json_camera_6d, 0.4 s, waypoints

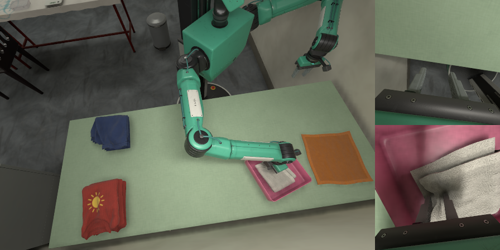R 425 212 885, 8 46 88, 41 80 -45, 25. L 627 -283 939, 6 40 91, -99 14 1, 49. Base. Camera 947, -6 -40 -91
{"right": {"position": [0.425, 0.212, 0.885], "rotation": [0.910, -0.396, 0.119, 0.405, 0.795, -0.451], "gripper": 0.025}, "left": {"position": [0.627, -0.283, 0.939], "rotation": [0.122, 0.905, -0.408, -0.990, 0.138, 0.009], "gripper": 0.049}, "base": [0.000, 0.000, 0.000]}

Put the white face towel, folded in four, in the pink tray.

{"right": {"position": [0.420, 0.199, 0.878], "rotation": [0.911, -0.397, 0.115, 0.406, 0.804, -0.435], "gripper": 0.040}, "left": {"position": [0.627, -0.283, 0.939], "rotation": [0.122, 0.905, -0.408, -0.990, 0.138, 0.008], "gripper": 0.049}, "base": [0.000, 0.000, 0.000]}
